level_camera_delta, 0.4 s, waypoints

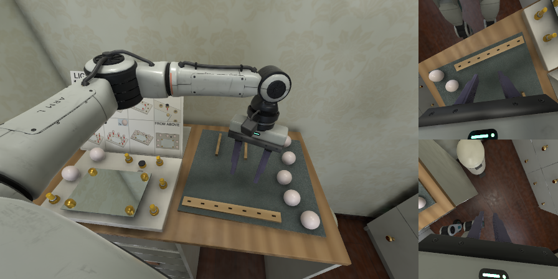R 470 423 8, 0 100 0, 69 0 -72, 27. L 103 419 293, -9 98 -15, -91 -2 42, 58. Base. Head 26 44. Camera 1346, 0 70 72, 100 0 0

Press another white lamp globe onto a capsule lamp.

R500500500500500500500 L642516467504465497500 E500500
